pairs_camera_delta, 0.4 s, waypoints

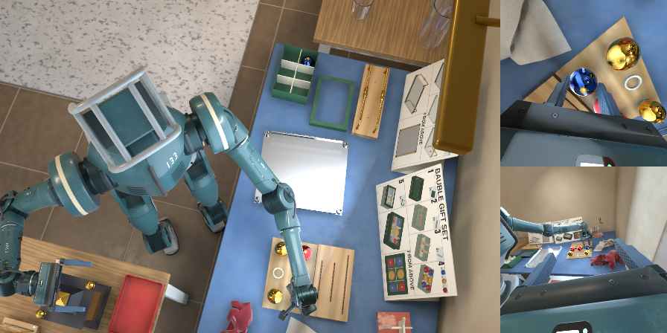R -457 329 1364, 100 7 5, -4 93 -37, 110. L 164 453 1685, 0 32 95, -50 -82 28, 51. Base. Camera 1802, 0 -32 -95

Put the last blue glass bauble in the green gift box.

R: position x=+0 y=+0 z=+0 | L: position x=+5 y=-30 z=-62 rotation rx=-0.1 ry=-0.7 rz=-2.2 grip=-2 | base forward=+0 left=+0 turn_left=+0.0
